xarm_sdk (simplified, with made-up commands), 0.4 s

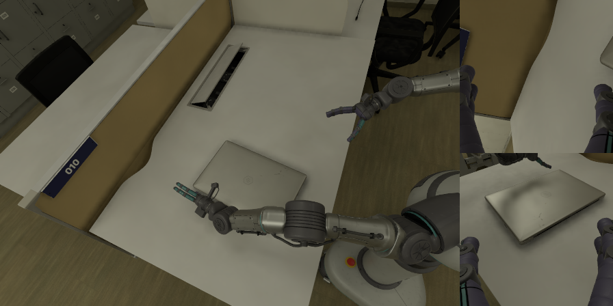R 336 146 972, -1 94 -34, 100 4 8, 83, tips 0 -50 96, 8 49 97, -8 49 97. L 380 625 878, 86 48 -16, 4 -38 -92, 83, tips 0 50 96, 8 -49 97, -8 -50 97. Camera -19 525 1577, 56 -8 -83, -35 -93 -15
right.set_servo_cartesian([335.8, 146.3, 971.6, 167.3, -69.5, 104.1])
right.set_gripper_position(850)
right.move_thumb(0.0, -49.8, 96.1)
right.move_index(7.6, 49.0, 96.9)
right.move_middle(-7.6, 49.0, 96.9)
left.set_servo_cartesian([380.5, 624.8, 877.7, -100.0, -20.1, -57.4])
left.set_gripper_position(850)
left.move_thumb(0.0, 50.0, 95.8)
left.move_index(7.6, -49.3, 96.7)
left.move_middle(-7.6, -49.5, 96.6)

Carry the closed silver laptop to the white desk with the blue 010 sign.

left.set_servo_cartesian([380.7, 624.8, 866.8, -100.0, -20.1, -57.4])
left.move_thumb(0.0, 50.3, 96.0)
left.move_middle(-7.6, -49.4, 96.7)
